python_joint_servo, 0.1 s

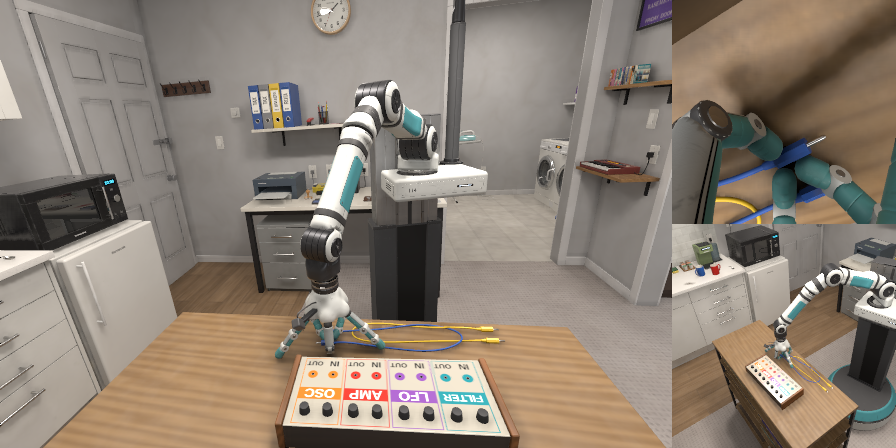R joints 37 62 76 0 42 146, 564 -382 1, 0 0 -100, -100 6 0, 16, tips 0 -16 133, 113 -37 129, 10 13 133, -10 14 133, -113 -37 129. Torso joints 788. Base. Camera 1172 -397 505, -94 7 -33, 10 99 -7
arm.servo_j([0.649, 1.079, 1.325, -0.003, 0.734, 2.552])
arm.gripper.move(0.016)
arm.move_thumb(0.000, -0.016, 0.133)
arm.move_index(0.113, -0.037, 0.129)
arm.move_middle(0.010, 0.013, 0.133)
arm.move_ring(-0.010, 0.014, 0.133)
arm.move_little(-0.113, -0.037, 0.129)
torso.move(0.788)
base.move(0.000, 0.000, 0.000)

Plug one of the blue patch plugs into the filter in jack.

arm.gripper.move(0.008)
arm.move_thumb(0.000, -0.011, 0.133)
arm.move_index(0.113, -0.036, 0.129)
arm.move_middle(0.007, 0.009, 0.133)
arm.move_ring(-0.007, 0.010, 0.133)
arm.move_little(-0.113, -0.036, 0.129)
